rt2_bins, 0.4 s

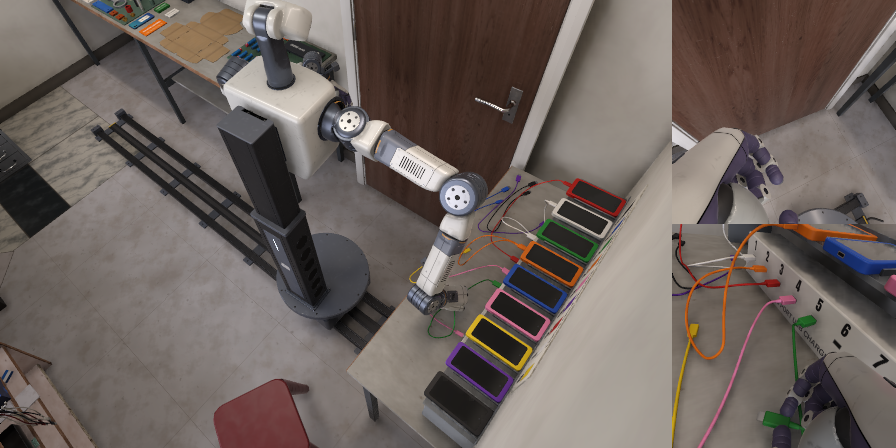R -10 -613 808, 30 22 -93, 59 -80 0, 1, tips 17 34 106, 19 56 108, 6 44 65, -10 42 58, -22 41 52. L 365 63 946, -51 -44 -74, -86 21 46, 14, tips 17 -26 106, 17 -67 108, 7 -43 74, -10 -40 66, -21 -39 60. Base. Camera -594 -748 2104, 39 39 -84, 58 -81 -10

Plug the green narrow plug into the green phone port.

0 93 133 128 128 128 113 254 128 128 128 128 128 128 128 128 128 128 128 128 128 128 128 128 128 128 128 128 128 216 128 128 128 128 128 128 128 128 128 128 128 128 128 128 128 128 126 142
